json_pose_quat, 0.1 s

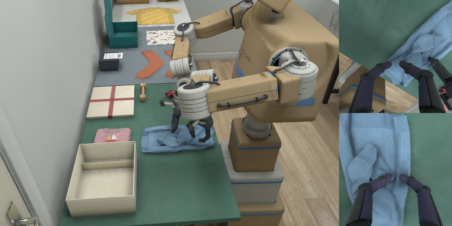R 368 -49 826, 21 6 -98, 2 -100 -6, 16, tips 0 -16 146, 0 16 146. L 273 83 882, 11 -17 -98, 79 -58 19, 16, tips 0 17 146, 0 -16 147. Base. Camera 392 987 1694, -1 -80 -60, -100 2 -1
{"right": {"position": [0.368, -0.049, 0.826], "rotation": [0.031, -0.994, -0.004, -0.104], "gripper": 0.016, "thumb": [0.000, -0.016, 0.146], "index": [0.000, 0.016, 0.146]}, "left": {"position": [0.273, 0.083, 0.882], "rotation": [0.100, 0.889, 0.446, 0.010], "gripper": 0.016, "thumb": [0.000, 0.017, 0.146], "index": [0.000, -0.016, 0.147]}, "base": [0.000, 0.000, 0.000]}

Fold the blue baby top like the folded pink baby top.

{"right": {"position": [0.367, -0.049, 0.824], "rotation": [0.032, -0.994, -0.005, -0.104], "index": [0.000, 0.017, 0.147]}, "left": {"position": [0.262, 0.084, 0.882], "rotation": [0.094, 0.858, 0.505, -0.002], "index": [0.000, -0.017, 0.146]}}
